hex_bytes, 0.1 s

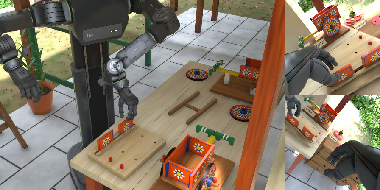R -388 620 955, 0 100 0, 79 0 -61, 19, tips 13 23 105, 20 55 106, 6 55 106, -8 34 55, -18 33 50. L -71 766 1039, -15 97 -19, -78 0 63, 17, tips 13 -24 104, 20 -54 105, 5 -54 105, -8 -34 55, -18 -33 50. Base. Camera 872, 0 54 84, 100 0 0

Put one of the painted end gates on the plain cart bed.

800800800800800800C2E8008008008008008008008008008008008008008008007EF803841800800800E748007ED80080081680080080F800800800800800800800800800800
